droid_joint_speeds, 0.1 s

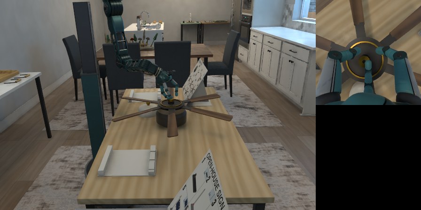R joints 63 7 94 50 -64 90, 373 -378 186, 32 -39 -86, -94 -21 -25, 39, tips 0 -30 152, 26 15 153, -20 12 151. Torso joints 811. Base. Camera 48 -1825 723, 15 92 -37, 98 -18 -3

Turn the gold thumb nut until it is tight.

[-0.22, 0.09, -0.14, -0.10, 0.19, 0.13, 0.65, 0.000, 0.000, 0.000, 0.000, 0.000, 0.000, -0.012, 0.011, 0.005, 0.000, 0.000, 0.000, 0.00]
